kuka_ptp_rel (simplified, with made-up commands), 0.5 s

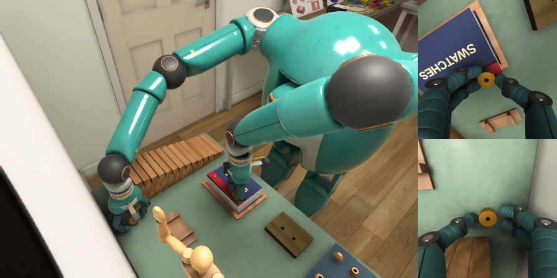R joints 94 29 -101 45 -74 66 -148, 614 -151 777, 1 -2 -100, 100 0 1, 34, tips 0 -26 145, 12 25 147, -12 25 147. L joints 124 27 -119 113 -80 43 158, 342 4 841, -1 0 -100, 52 86 0, 17, tips 0 18 145, 12 -16 147, -12 -16 146. Torso joints 464. Base. Camera 678 306 1472, -45 -58 -68, -78 62 -1

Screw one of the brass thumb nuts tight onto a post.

R: PTP_REL {A1 -0.06, A2 -0.05, A3 0.00, A4 -0.07, A5 0.01, A6 -0.01, A7 -0.03}
R: GRIP(34.0)
R: SET_thumb({thumb_x 0.0, thumb_y 0.2, thumb_z 1.3})
L: PTP_REL {A1 -0.27, A2 -0.10, A3 0.10, A4 -0.53, A5 0.20, A6 0.17, A7 -0.45}
L: GRIP(1.5)
